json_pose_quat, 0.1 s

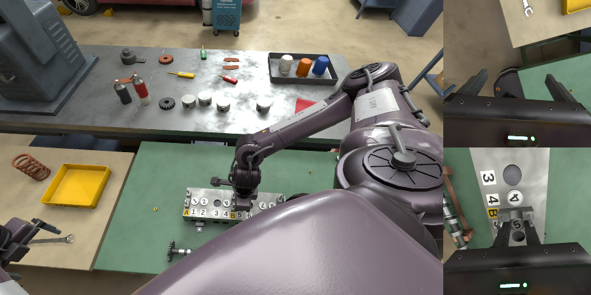R 285 -251 93, 0 0 -100, 77 -64 0, 26. L 479 305 182, 0 0 -100, 50 -87 0, 110. Base. Head -36 54. Camera 113 -44 790, 47 -35 -81, -59 -81 0
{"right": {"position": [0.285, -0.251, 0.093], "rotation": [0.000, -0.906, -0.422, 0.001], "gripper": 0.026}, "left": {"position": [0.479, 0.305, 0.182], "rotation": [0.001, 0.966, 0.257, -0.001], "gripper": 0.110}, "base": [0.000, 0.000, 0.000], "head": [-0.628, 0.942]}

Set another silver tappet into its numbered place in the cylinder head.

{"right": {"position": [0.284, -0.251, 0.092], "rotation": [0.001, -0.907, -0.421, 0.001], "gripper": 0.043}}
